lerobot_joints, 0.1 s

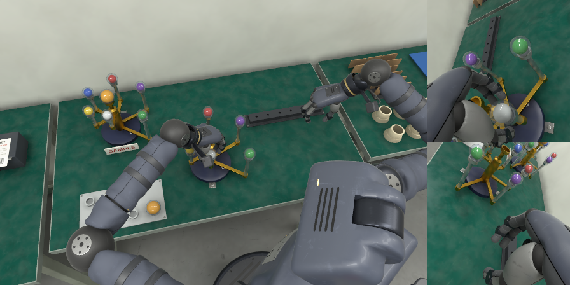R joints 122 115 -101 125 109 -81 -31, 316 -411 203, -1 0 -100, 71 70 0, 37, tips 15 21 124, 24 73 125, 6 73 125, -10 41 66, -22 39 59. L joints 88 21 -82 98 98 -61 -14, 456 -76 182, 0 1 -100, 0 100 1, 40, tips 15 -19 125, 24 -74 126, 6 -73 125, -10 -43 56, -22 -42 51. Torso joints 649. Base. Camera 98 242 1008, 39 -36 -85, -67 -74 1
{"right_j1.pos": 121.7, "right_j2.pos": 115.2, "right_j3.pos": -101.1, "right_j4.pos": 125.2, "right_j5.pos": 109.2, "right_j6.pos": -80.8, "right_j7.pos": -31.1, "right_grip.pos": 39, "right_thumb_x.pos": 15.1, "right_thumb_y.pos": 20.5, "right_thumb_z.pos": 124.5, "right_index_x.pos": 24.1, "right_index_y.pos": 73.0, "right_index_z.pos": 125.3, "right_middle_x.pos": 6.4, "right_middle_y.pos": 73.0, "right_middle_z.pos": 125.1, "right_ring_x.pos": -9.8, "right_ring_y.pos": 40.6, "right_ring_z.pos": 65.5, "right_little_x.pos": -21.5, "right_little_y.pos": 39.2, "right_little_z.pos": 59.4, "left_j1.pos": 87.6, "left_j2.pos": 20.8, "left_j3.pos": -82.3, "left_j4.pos": 98.4, "left_j5.pos": 97.7, "left_j6.pos": -61.5, "left_j7.pos": -14.4, "left_grip.pos": 42, "left_thumb_x.pos": 14.9, "left_thumb_y.pos": -18.6, "left_thumb_z.pos": 124.6, "left_index_x.pos": 24.2, "left_index_y.pos": -74.1, "left_index_z.pos": 125.8, "left_middle_x.pos": 6.2, "left_middle_y.pos": -73.4, "left_middle_z.pos": 125.3, "left_ring_x.pos": -10.0, "left_ring_y.pos": -43.2, "left_ring_z.pos": 55.7, "left_little_x.pos": -21.8, "left_little_y.pos": -42.0, "left_little_z.pos": 51.1, "t1.pos": 649.0, "forward.pos": 0.0, "left.pos": 0.0, "turn_left.pos": 0.0}

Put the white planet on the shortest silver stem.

{"right_j1.pos": 121.7, "right_j2.pos": 115.2, "right_j3.pos": -101.1, "right_j4.pos": 125.2, "right_j5.pos": 109.2, "right_j6.pos": -80.8, "right_j7.pos": -31.1, "right_grip.pos": 39, "right_thumb_x.pos": 15.4, "right_thumb_y.pos": 21.4, "right_thumb_z.pos": 124.5, "right_index_x.pos": 24.0, "right_index_y.pos": 73.0, "right_index_z.pos": 125.3, "right_middle_x.pos": 6.3, "right_middle_y.pos": 73.1, "right_middle_z.pos": 125.1, "right_ring_x.pos": -9.8, "right_ring_y.pos": 40.6, "right_ring_z.pos": 65.6, "right_little_x.pos": -21.4, "right_little_y.pos": 39.2, "right_little_z.pos": 59.5, "left_j1.pos": 87.7, "left_j2.pos": 20.8, "left_j3.pos": -82.3, "left_j4.pos": 98.4, "left_j5.pos": 97.7, "left_j6.pos": -61.5, "left_j7.pos": -14.4, "left_grip.pos": 50, "left_thumb_x.pos": 14.9, "left_thumb_y.pos": -15.4, "left_thumb_z.pos": 124.6, "left_index_x.pos": 24.2, "left_index_y.pos": -78.3, "left_index_z.pos": 125.8, "left_middle_x.pos": 6.2, "left_middle_y.pos": -77.8, "left_middle_z.pos": 125.3, "left_ring_x.pos": -9.9, "left_ring_y.pos": -41.2, "left_ring_z.pos": 59.7, "left_little_x.pos": -21.3, "left_little_y.pos": -40.5, "left_little_z.pos": 53.1, "t1.pos": 649.0, "forward.pos": 0.0, "left.pos": 0.0, "turn_left.pos": 0.0}
